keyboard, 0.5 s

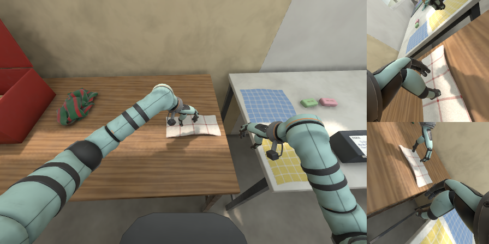R 237 477 280, 0 100 0, -48 0 88, 39, tips 13 13 105, 17 65 106, 3 66 105. L 20 522 402, -1 100 0, -91 -1 -42, 48, tips 13 -9 104, 18 -70 105, 3 -69 105. Base. Head 0 46. Camera 1375, 0 79 61, 100 0 0

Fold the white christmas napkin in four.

L> d17 f1 w17 e18
